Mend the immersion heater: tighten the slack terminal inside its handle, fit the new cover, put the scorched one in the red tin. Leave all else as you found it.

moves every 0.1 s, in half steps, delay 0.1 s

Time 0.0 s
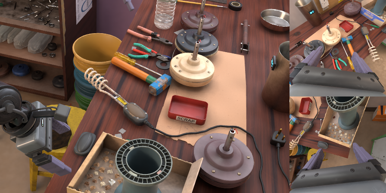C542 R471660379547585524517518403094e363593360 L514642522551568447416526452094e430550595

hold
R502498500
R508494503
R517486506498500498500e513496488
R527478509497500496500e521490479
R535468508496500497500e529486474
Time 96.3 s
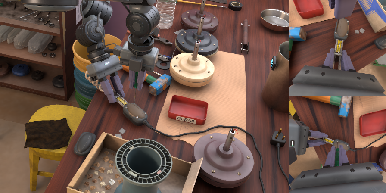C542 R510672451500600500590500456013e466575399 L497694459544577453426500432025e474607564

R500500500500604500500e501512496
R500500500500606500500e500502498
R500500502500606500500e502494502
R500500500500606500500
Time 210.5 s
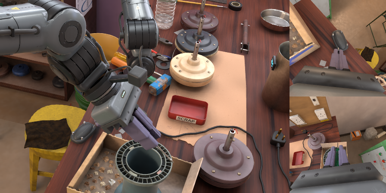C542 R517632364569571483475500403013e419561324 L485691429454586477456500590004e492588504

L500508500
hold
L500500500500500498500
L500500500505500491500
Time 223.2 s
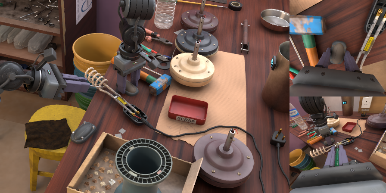C542 R475667443581542541545499411013e425620340 L504696477500600500427500432045e490589538

R530496498476490515500e545422486
R526498497478490515500e539424489
R524498499479490513500e531434494
R524498497479492513500e534440502
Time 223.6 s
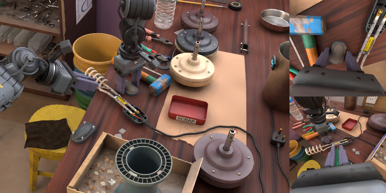C542 R482666443573557538553489416013e434604338 L504696477500600500427500432056e490589538

R524500495480492515500e541446517
R526500495476488517500e552440529 L500492500
R531498494472484520500e561430547 L500482500
R535498493471484522500e564422556 L502476500
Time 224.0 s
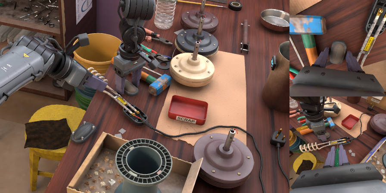C542 R487666442565568534559483421013e441594341 L504695477500600500427500432056e490588538

R535498493471484524500 L500474500
R541496493465478529500e546450561 L497468496496500497494
R557494491457466538500 L492454489489500489500
R569488489454458546500 L487450476477502479500
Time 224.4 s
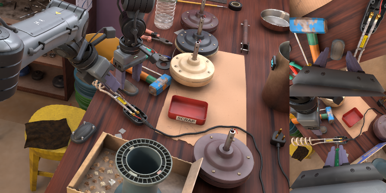C542 R497665440542588522577478439013e456577358 L504688476502600498427500432056e490584543

R567484491460458548500 L479466460461502465500
R552490493469464544500e537454628 L467482452452502458500
R536506495478474533500e523466612 L464486452452502458500
R526520497488484518500 L472484459459502463500e454538564
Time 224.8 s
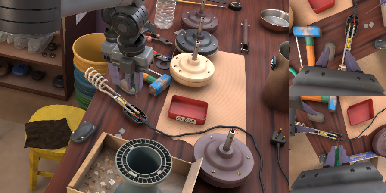C542 R511662438506600503595496469013e464567385 L498681467528591469426500433050e482589560

R512530496495494507500 L480488472470500474500e464530547
R504530497498498502500 L490492483482500482500e474524530
R500518498 Le486516514
L500500498
